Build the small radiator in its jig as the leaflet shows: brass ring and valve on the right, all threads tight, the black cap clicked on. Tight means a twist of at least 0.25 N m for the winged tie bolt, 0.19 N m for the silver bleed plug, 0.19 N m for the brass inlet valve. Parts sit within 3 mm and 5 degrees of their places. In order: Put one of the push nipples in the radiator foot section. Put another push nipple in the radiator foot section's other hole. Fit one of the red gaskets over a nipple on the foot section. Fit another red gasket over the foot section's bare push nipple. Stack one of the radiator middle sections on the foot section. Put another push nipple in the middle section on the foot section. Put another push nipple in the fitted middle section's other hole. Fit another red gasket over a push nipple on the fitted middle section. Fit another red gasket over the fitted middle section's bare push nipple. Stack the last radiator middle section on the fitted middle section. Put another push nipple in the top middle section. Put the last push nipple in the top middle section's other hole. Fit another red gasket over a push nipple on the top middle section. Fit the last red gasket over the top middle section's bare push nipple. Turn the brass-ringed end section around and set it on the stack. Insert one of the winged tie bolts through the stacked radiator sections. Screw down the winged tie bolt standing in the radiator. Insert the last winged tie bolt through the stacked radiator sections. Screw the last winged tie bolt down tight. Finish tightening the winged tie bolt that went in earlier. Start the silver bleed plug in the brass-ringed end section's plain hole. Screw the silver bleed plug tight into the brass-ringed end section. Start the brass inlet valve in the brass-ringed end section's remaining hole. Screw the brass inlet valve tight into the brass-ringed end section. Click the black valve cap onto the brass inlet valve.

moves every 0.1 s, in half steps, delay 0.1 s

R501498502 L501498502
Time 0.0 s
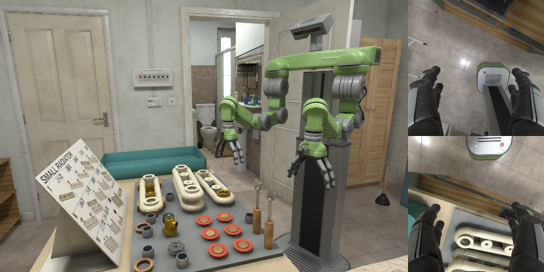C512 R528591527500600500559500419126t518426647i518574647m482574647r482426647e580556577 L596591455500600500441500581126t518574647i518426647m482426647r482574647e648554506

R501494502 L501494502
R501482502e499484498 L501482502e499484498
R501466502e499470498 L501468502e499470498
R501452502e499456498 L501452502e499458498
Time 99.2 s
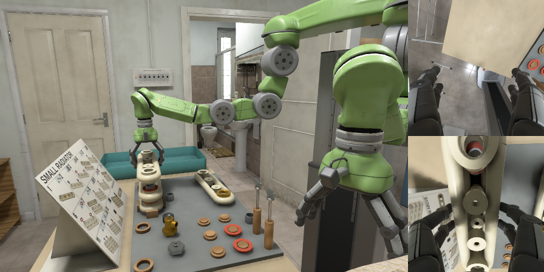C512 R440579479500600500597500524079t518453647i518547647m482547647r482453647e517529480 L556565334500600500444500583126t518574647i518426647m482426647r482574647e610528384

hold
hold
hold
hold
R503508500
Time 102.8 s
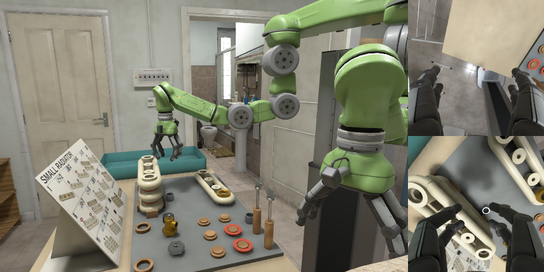C512 R462576481500600500586500449044t518468646i518528646m482528646r482472646e538537481 L556565334500600500444500583126t518574647i518426647m482426647r482574647e610528383

R530562459500562500500i500502501m500502501r500497501
R520568459500558500500
R513570459499550498500i500501500
R504560465498536501500m500501500
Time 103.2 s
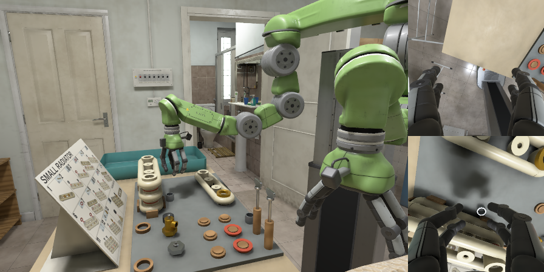C512 R467587474500600500560500420044t518470647i518529647m482529647r482471647e542544479 L556565334500600500444500583126t518574647i518426647m482426647r482574647e610528383

R500544476498522501500
R499522488498510501500
R502506496
hold
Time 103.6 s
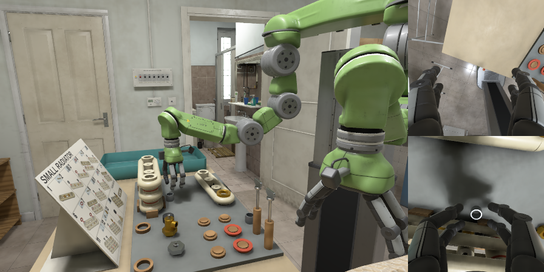C512 R467597468500600500544500410044t518470647i518530647m482530647r482470647e543549477 L556565334500600500444500583126t518574647i518426647m482426647r482574647e610528383

R503498500500500500500
hold
hold
hold
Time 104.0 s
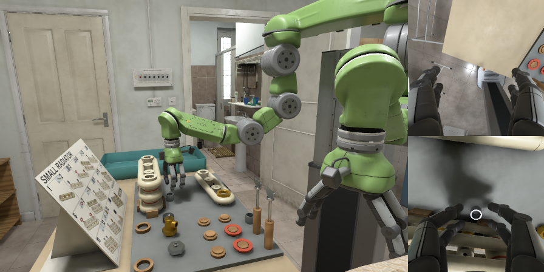C512 R468597468500600500544500410044t518470647i518530647m482530647r482470647e543549477 L556565334500600500444500583126t518574647i518426647m482426647r482574647e610528384

hold
hold
R501500502
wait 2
R503498500
hold
R503512500
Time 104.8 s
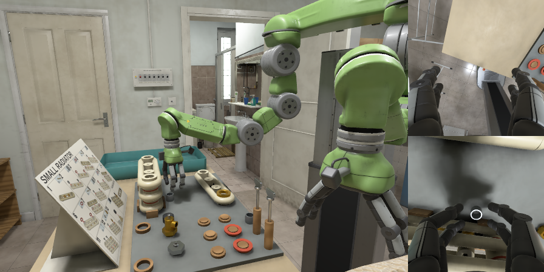C512 R467597468500600500544500410044t518470647i518530647m482530647r482470647e543549477 L556565334500600500444500583126t518574647i518426647m482426647r482574647e610528383

R502536499
R500548500
R500544500501500502500
R503530500t500506500i500494500m500494500r500506500
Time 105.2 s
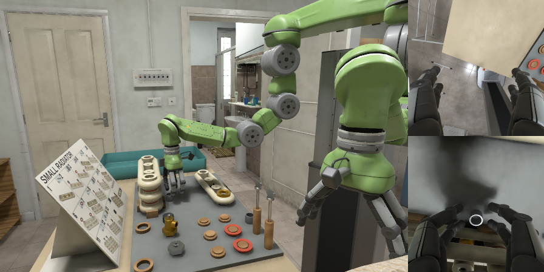C512 R467605468501600500544500410044t518470647i518530647m482530647r482470647e543552477 L556565334500600500444500583126t518574647i518426647m482426647r482574647e610528383

R503514500t500511500i500489500m500488500r500511500
R503504500t500512500i500488500m500488500r500512500
Rt500503499i500495499m500495499r500505499
Rt500504498i500492497m500491497r500509497
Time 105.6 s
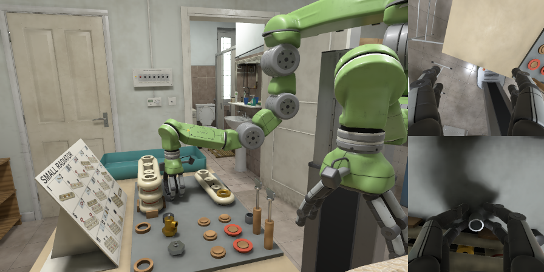C512 R467608468500600500544500410022t518481646i518519646m482522647r482478647e544553477 L556565334500600500444500583126t518574647i518426647m482426647r482574647e610528384

Rt500506497i500490496m500487495r500513495
Rt500506498m500487495
hold
hold
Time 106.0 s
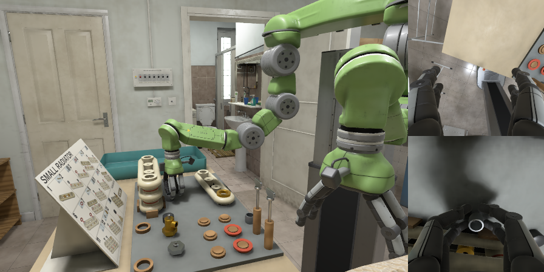C512 R467608468500600500544500410007t518486644i518510643m482521646r482479646e544553477 L556565334500600500444500583126t518574647i518426647m482426647r482574647e610528383

hold
hold
R508474497
R513450491
R521422478
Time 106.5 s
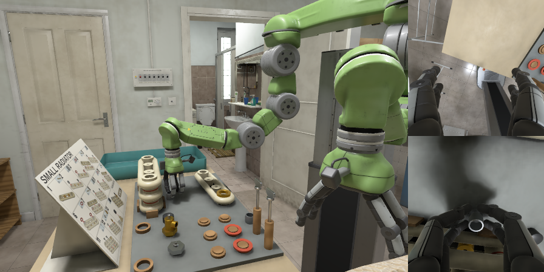C512 R468605468500600500544500410007t518487644i518509643m482521646r482479646e544553477 L556565334500600500444500583126t518574647i518426647m482426647r482574647e610528384

R528408467
R523396457
R511396450
R491402443
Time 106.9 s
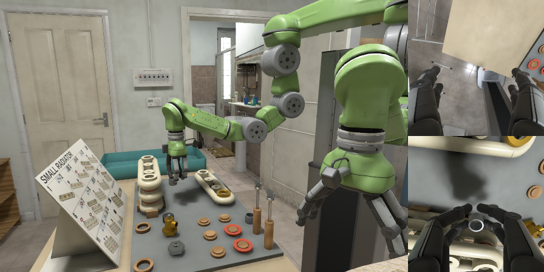C512 R472583459499600500544501410007t518487644i518509643m482521646r482479646e544544475 L556565334500600500444500583126t518574647i518426647m482426647r482574647e610528383

R471412439
R446434448
R426462462
R426492482
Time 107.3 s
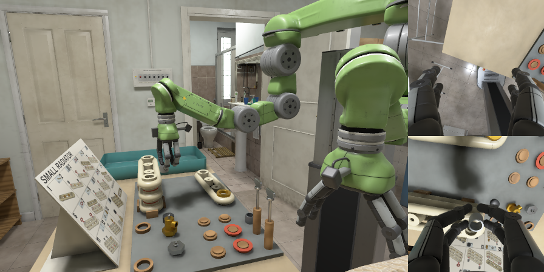C512 R462570448500600501544501410007t518487644i518509643m482521646r482479646e531533469 L556565334500600500444500583126t518574647i518426647m482426647r482574647e610528383

R438510500
R466510507
R491502504
Re507468503
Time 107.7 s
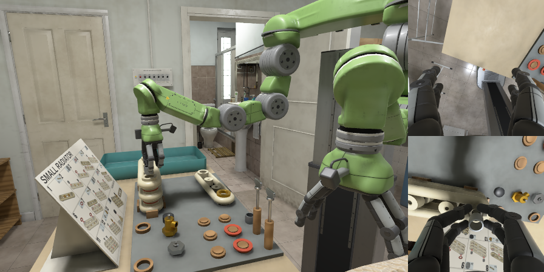C512 R453572448501600501544500410007t518487644i518509643m482521646r482479646e524533468 L556565334500600500444500583126t518574647i518426647m482426647r482574647e610528384

hold
hold
hold
hold
